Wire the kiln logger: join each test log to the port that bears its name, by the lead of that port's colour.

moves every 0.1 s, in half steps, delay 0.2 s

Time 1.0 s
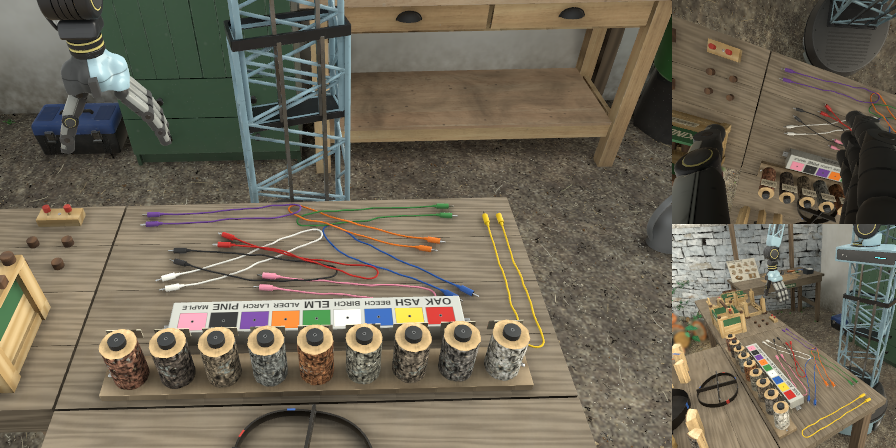C543 R392658490500600500596500528152t500408676i530590678m500590678r470590678e397482535

hold
Ri500503499r500503499
Ri500513494r500513494
Ri500520490r500520490
Ri500528483r500528483
Ri500522485r500522485
Ri500512491r500512491
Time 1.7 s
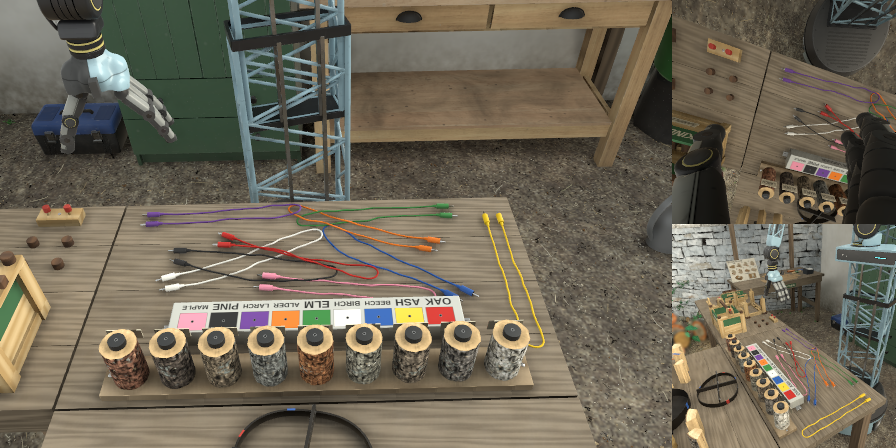C543 R392658490500600500596500528152t500408676i530606671m500590678r470606671e397482535

Ri500506495r500506495
hold
hold
R509502495t500504500i500502498m500497500r500502498
R523504487t500507500m500493500
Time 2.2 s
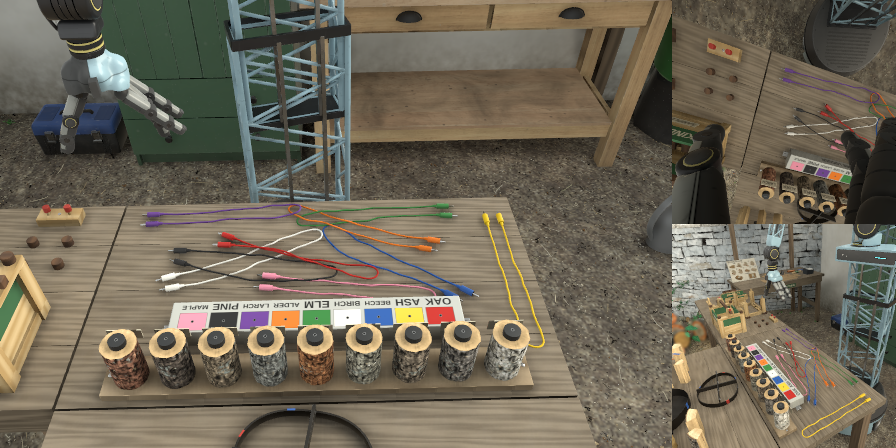C543 R392658490500600500596500528152t500407676i530623659m500590678r470623659e397482535

R552508472500498500500t500510500m500490500
R581512458502494499500t500510500m500490500
R603516447501492498500t500510499m500490499
R612518442501490498500t500508499m500490499
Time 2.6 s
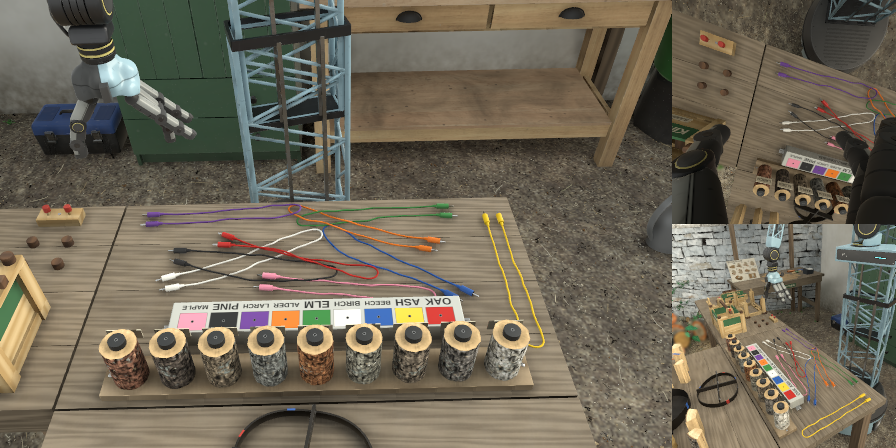C543 R399659486501600500596499529142t500416676i530622659m500581679r470622659e400482531

R614516442501486498500t500507500m500490500
R615516444501486498500t500506500m500490500
R617518443501486496500t500507500m500489500
R616520441501486496500t500507500m500488500
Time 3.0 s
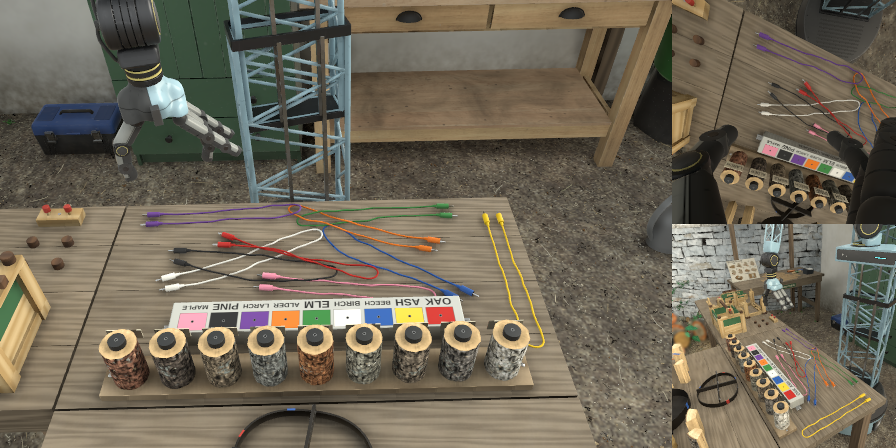C543 R420663475502600502593498536122t500425676i530622659m500570678r470622659e413485516

R612522442501488496500t500508500m500488500
R613528444501488496500t500508500m500488500
R602540449499488496500t500509499m500489497
R582556459499492498500t500509500m500489492
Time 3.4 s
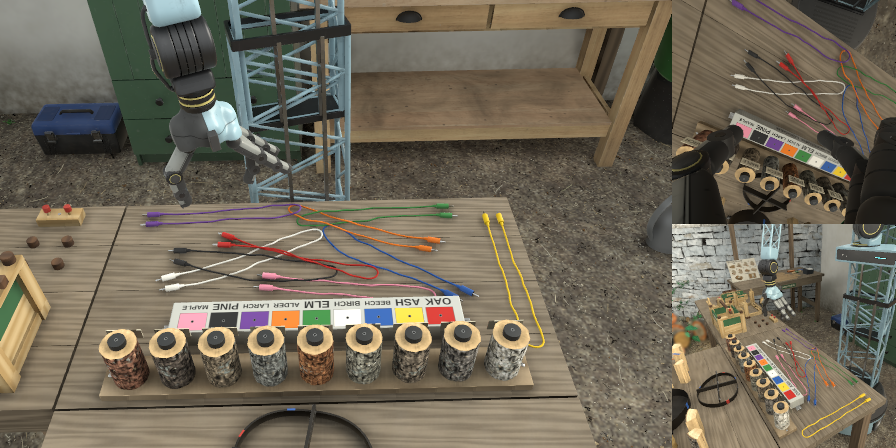C543 R448668461505600503589494546098t500433676i530622659m500554678r470622659e425491504

R551556475t500509500m500489488
R520546490t500510500m500489485
R500528500t500509500m500490490
Rt500509496m500490494
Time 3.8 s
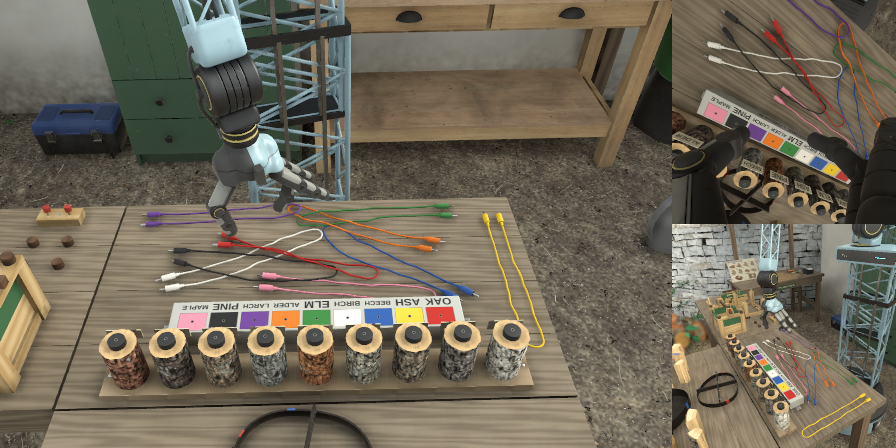C543 R463679454505600504586493550073t500443676i530622659m500539668r470622659e436503493

Rt500510491m500490499
Rt500511486m500494499
Rt500511485m500495500
R500500500t500510490m500496500
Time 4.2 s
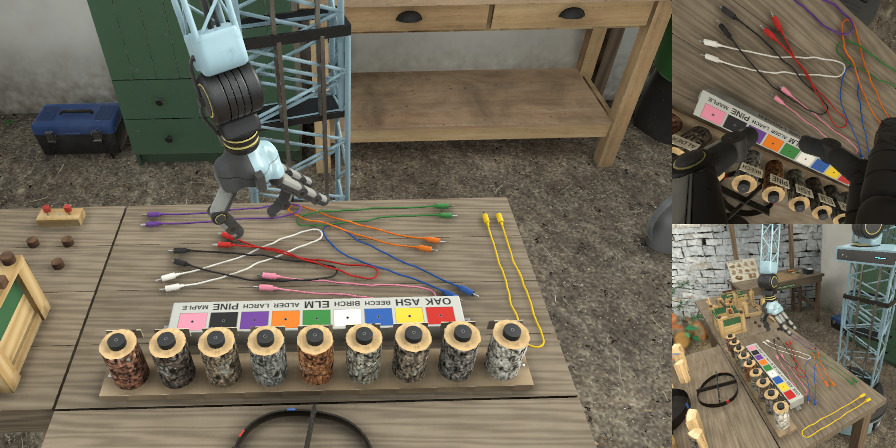C543 R463681454506600504586493550052t500453673i530622659m500528660r470622659e437505491

R500506500t500509495
R500516500t500507499e496516501
R500528500t500506500e495530504
R500540500t500505501e497540503
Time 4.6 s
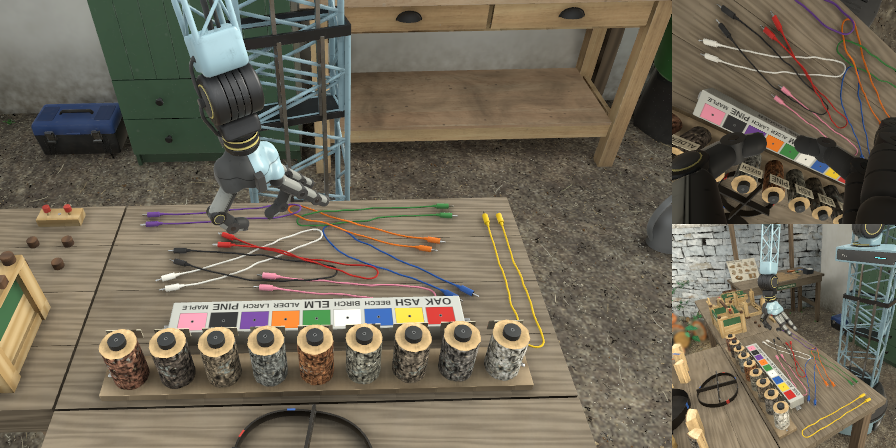C543 R463682454506600504586493550031t500468657i530622659m500522660r470622659e437506491

R500548500t500502500m500498499e501548498
R501554502t500505498i500500499m500491496r500500499e503552495
R500550500t500502500i500502498m500499500r500502498e501548498
R500546500t500501500m500499500e502546499
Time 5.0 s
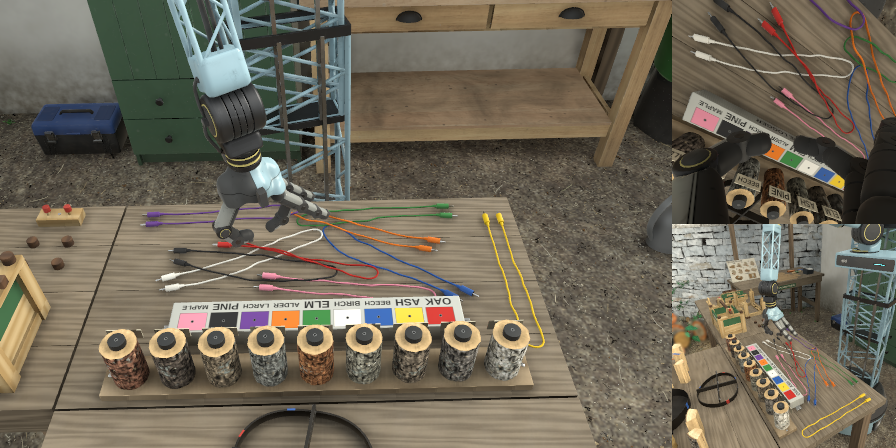C543 R463692454506600504586493550025t500473658i530622659m500521660r470622659e436514491

R500542500t500502501i500503497m500505502r500503497e500542500
R500538500i500505496m500503501r500505496e500538500
R500538500e500538500
R500538500e500540500
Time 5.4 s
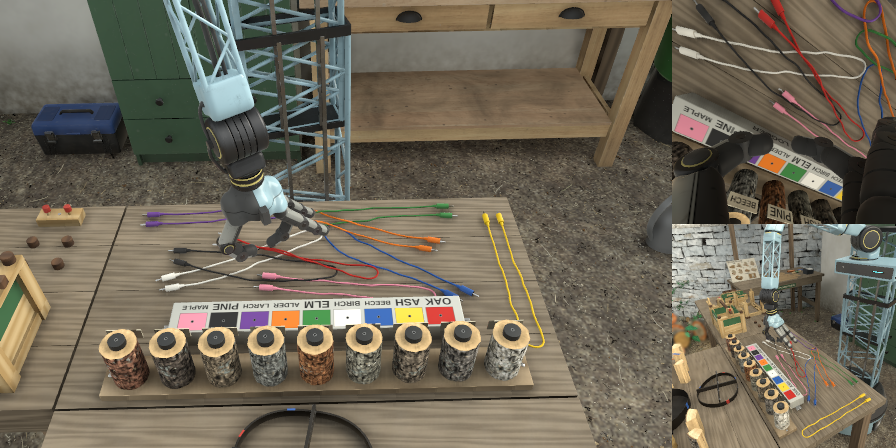C543 R463702454506600504586493550021t500475658i530620661m500520659r470620661e436525490

R500538500e500540500
R500536500e501538502
R500540500e501540502
R500544500e500544500
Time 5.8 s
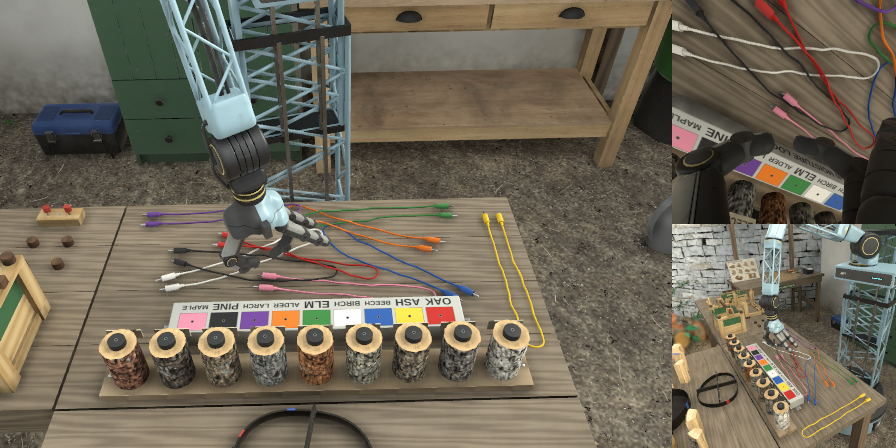C543 R463710454506600504586493550021t500476658i530623659m500521660r470623659e436533490

R500540500e500540500
R500530500e499532504
R500516500e499520504
Re499508502
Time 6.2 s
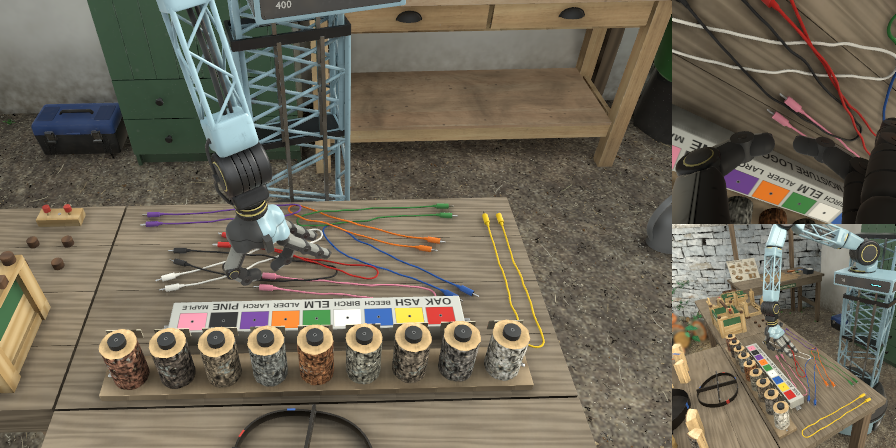C543 R463719454506600504586493550021t500476658i530623659m500521660r470623659e436542491

hold
hold
R497514505500494500500t500499500m500501500
R494526508499490498500t500495500m500505500
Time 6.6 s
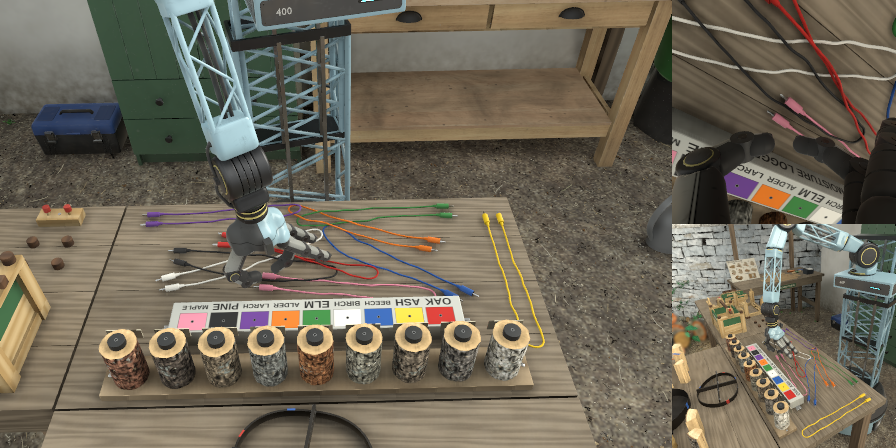C543 R463720454506600503586493550021t500476658i530623659m500521660r470623659e436544491

R494538508499492498500t500494500m500506500
R495540504500494500500
R499534502
R500522500
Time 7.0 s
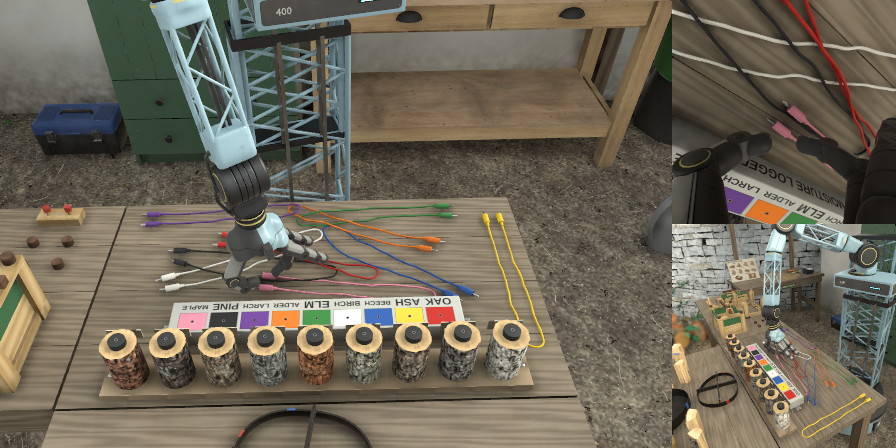C543 R462726455506600504583493555030t500472658i530623659m500526660r470623659e435548490

hold
R500502500
R500500500
hold
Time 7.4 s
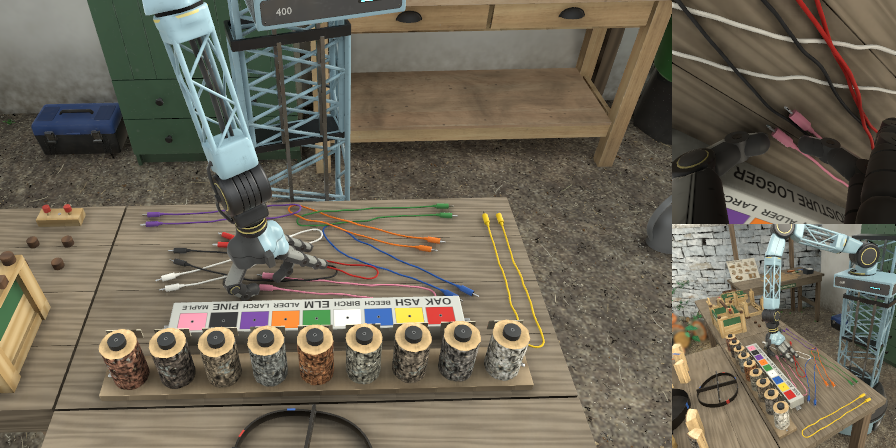C543 R462730455506600504583493556033t500471658i530623659m500527660r470623659e435553488

hold
R500504500
R500510500
R500512500
R500510500
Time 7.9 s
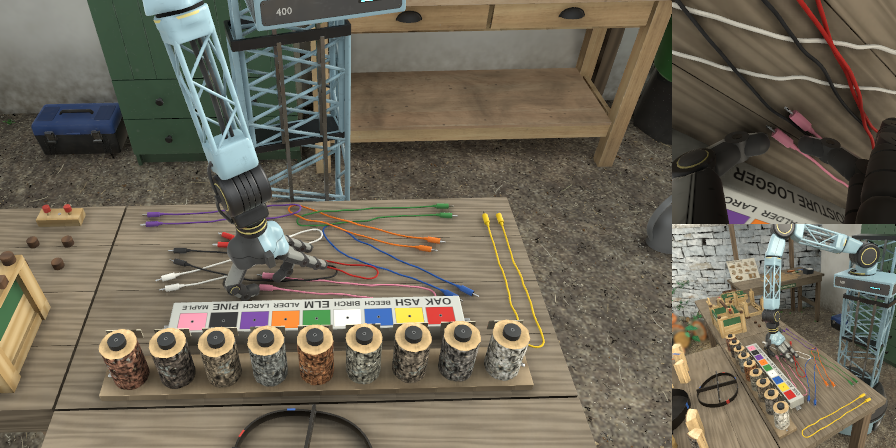C543 R462730456506600504583493556033t500471658i530623659m500527660r470623659e436553488

R500510500
R500512500
R500498500t500499501
Rt500498502
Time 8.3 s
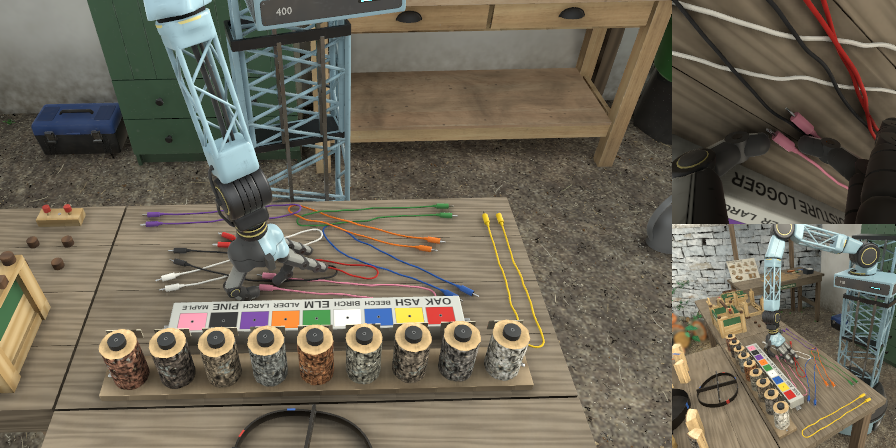C543 R462732455506600504583493556033t500471657i530623659m500527660r470623659e436554487

R501500502
hold
hold
hold
R500504500
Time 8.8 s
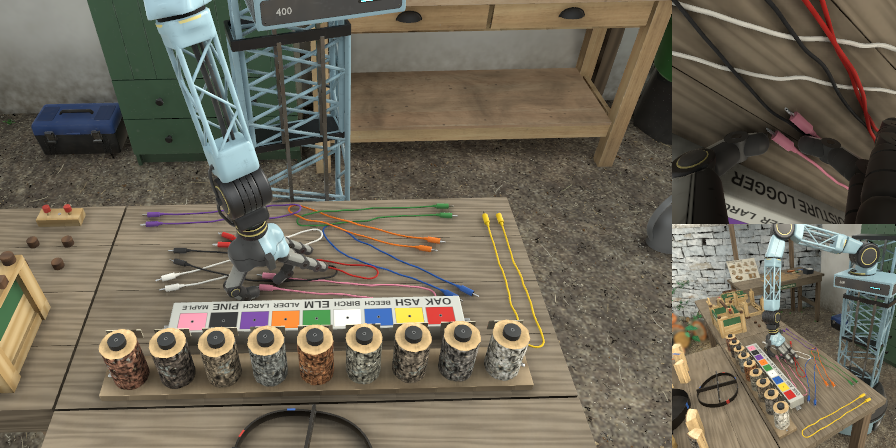C543 R462732456506600504583493556034t500470658i530623659m500527660r470623659e436554487

R500506500
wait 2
Rt500503500m500497500
Rt500505500m500495500
hold
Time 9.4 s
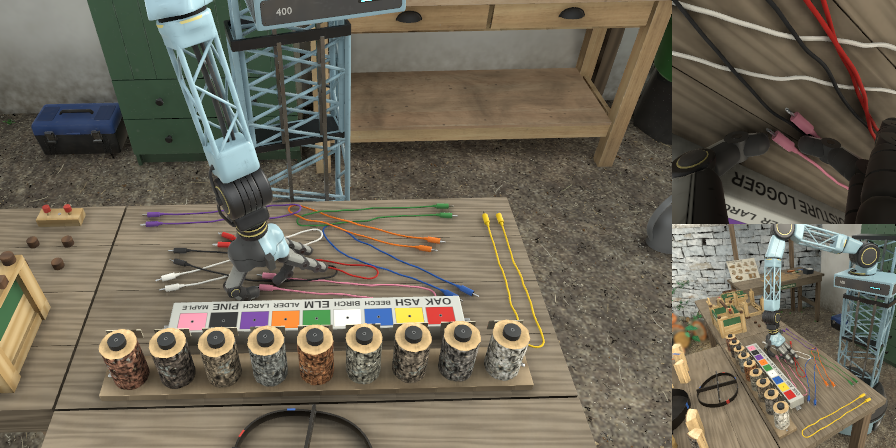C543 R462732455505600504583493556034t500470657i530623659m500527660r470623659e437554487

Rm500495500
Rt500502501m500495500
Rt500502501m500495500
Rt500503501m500501500
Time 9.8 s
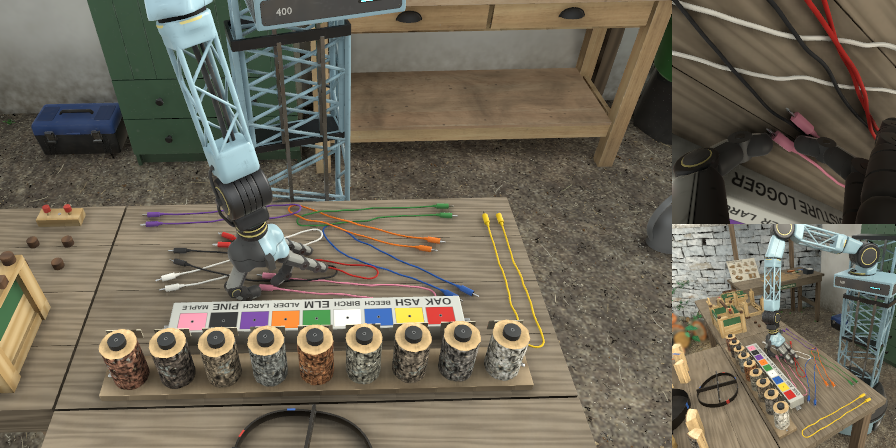C543 R462732455506600504583493556024t500475657i530623659m500522660r470623659e437554487

Rt500503500
Rt500504500
hold
Rt500504501
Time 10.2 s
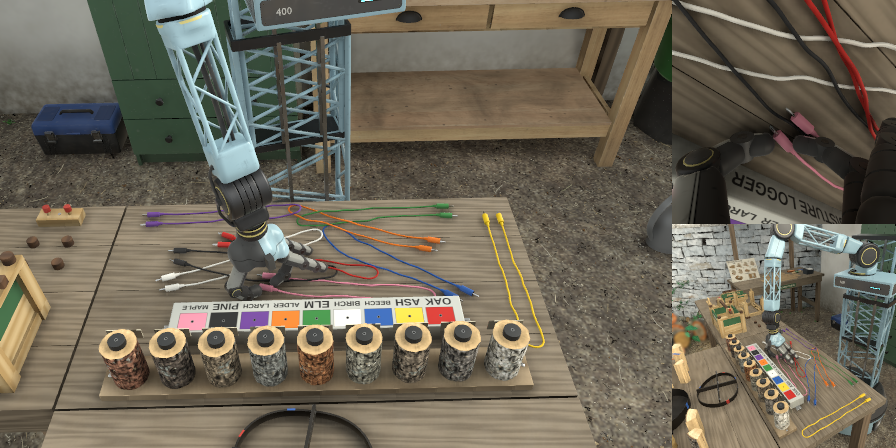C543 R462732455506600504583493556021t500477657i530623659m500521660r470623659e437554487

hold
Rt500503501
Rt500503501
hold
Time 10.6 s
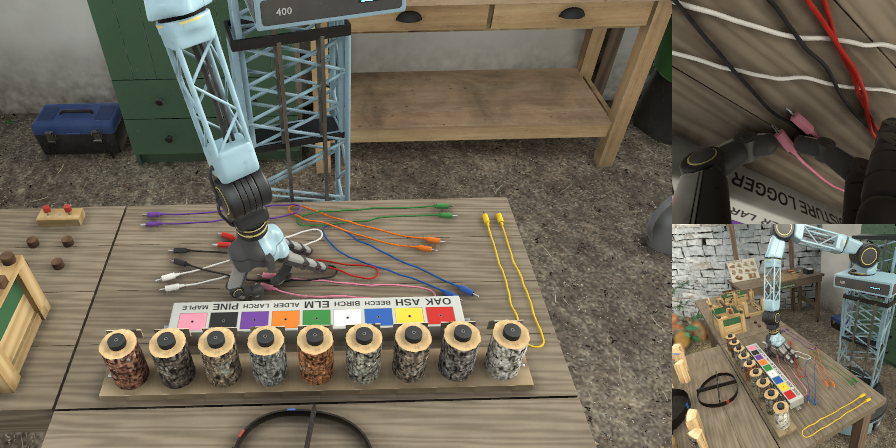C543 R462732455506600504583493556018t500481657i530623659m500522660r470623659e436554487

Rt500503501
hold
Rt500502500
Rt500502500
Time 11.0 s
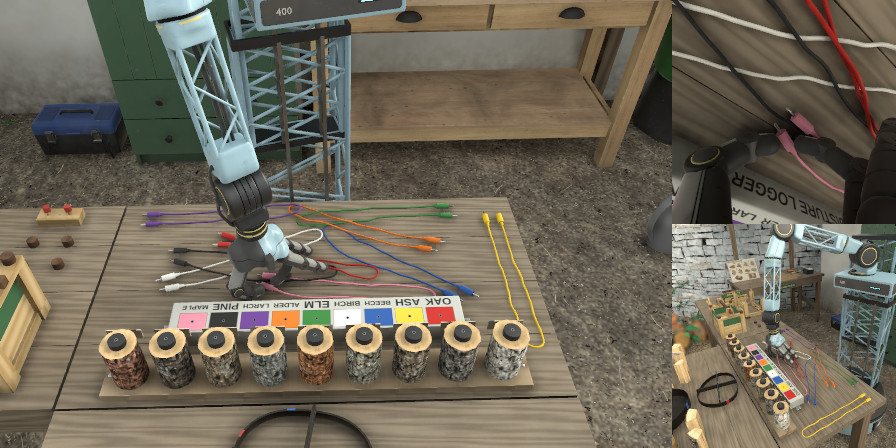C543 R462732455506600504583493556015t500484657i530623659m500522660r470623659e436554487

Rt500504497i500499500m500488495r500499500
Rt500512492i500497503m500476486r500497503
Rt500517488i500493505m500469480r500493505
Ri500493506m500476485r500493506
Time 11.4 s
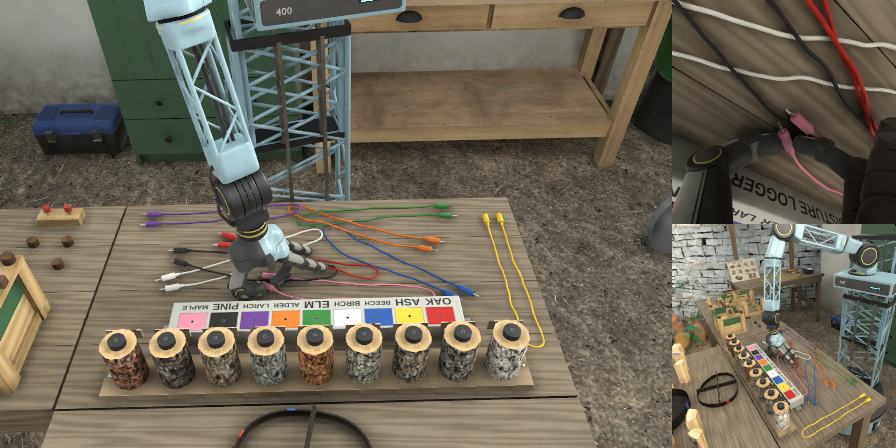C543 R462732455506600504583493556012t500485657i530622659m500521659r470622659e436555487

Rt500517490i500492506m500474484r500492506
Ri500492505m500472482r500492505
Rt500518489i500492505m500471481r500492505
Ri500492505r500493504
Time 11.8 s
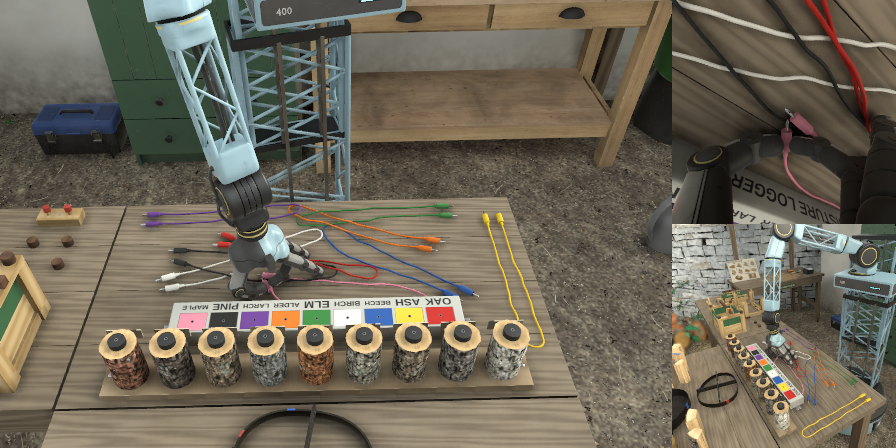C543 R462732456506600504583493556005t500488656i530614666m500516658r470612667e436555487

Rt500518488i500492505m500470480r500492505
hold
Rt500519488i500492505r500492504
R498492501
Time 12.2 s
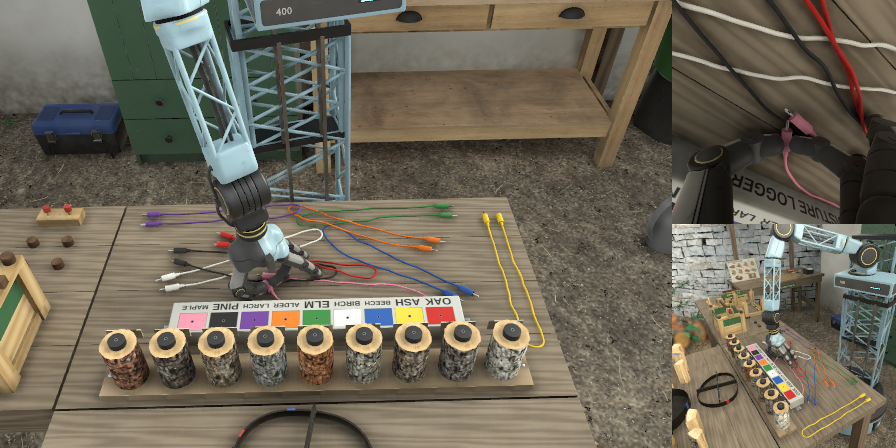C543 R462732456507600504583492556004t500488656i530610669m500516659r470607671e435555487

R498474499i500492505m500469479
R476454497499494502500t500519487i500493504m500469478r500493503
R448436492499486502500m500468478r500494503
R414444490500472500500
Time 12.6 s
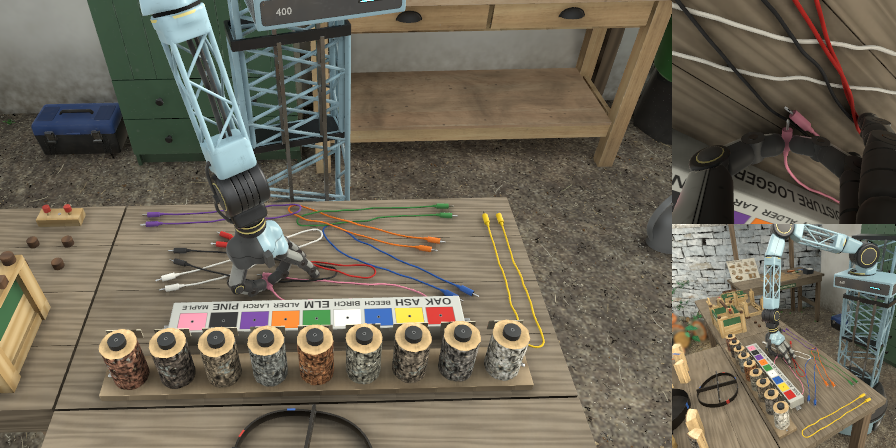C543 R461728455506600504582492556004t500489657i530602673m500516660r470600674e434553488

R392466486500460500500
R378486483500454500500
R376494482500450500500i500498501
R377500484500450500500
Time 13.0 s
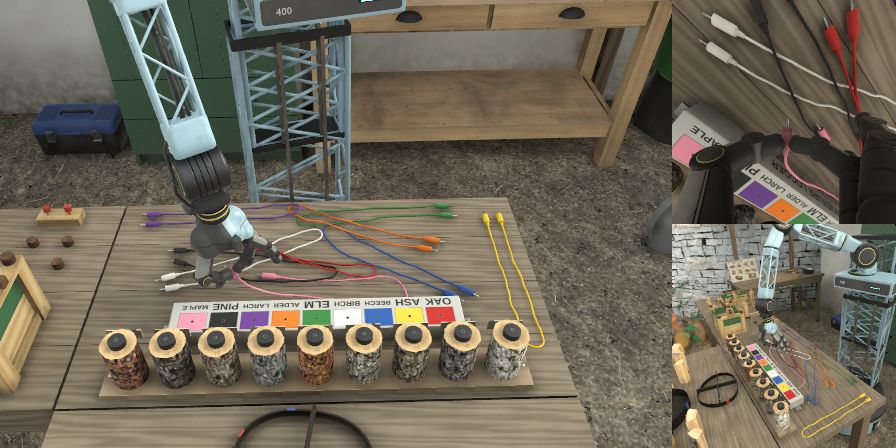C543 R442719453504600505567493574004t500489657i530600674m500516660r470595676e418547498

R377504484500452500500
R378512483500452500500
R382518482498452501500
R394534485498458501500
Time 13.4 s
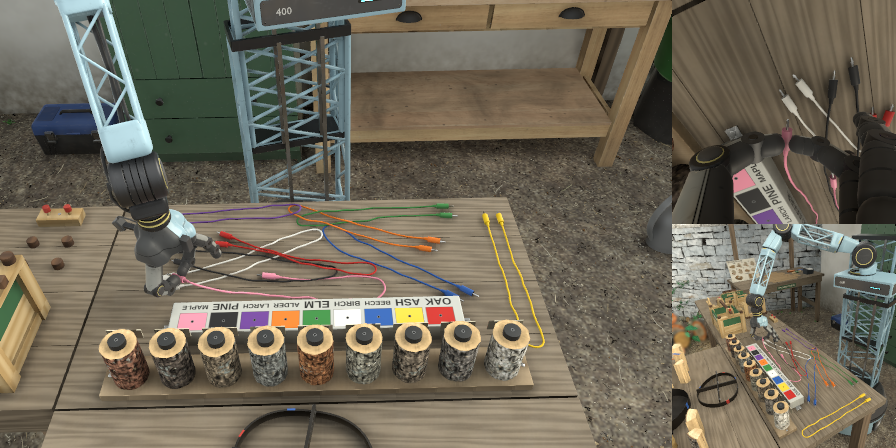C543 R419718450503600507540493591004t500489657i530598675m500516660r470594677e398555509

R414552490500470500500
R448556492501484502500
R478546496
R499526498
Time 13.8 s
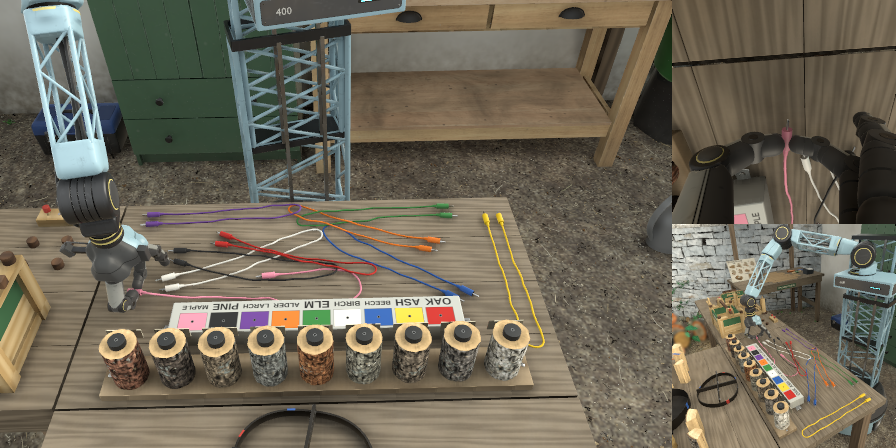C543 R394727446502600508509492599004t500489657i530598675m500516660r470594677e386569516

hold
hold
R500500500500500500500
hold
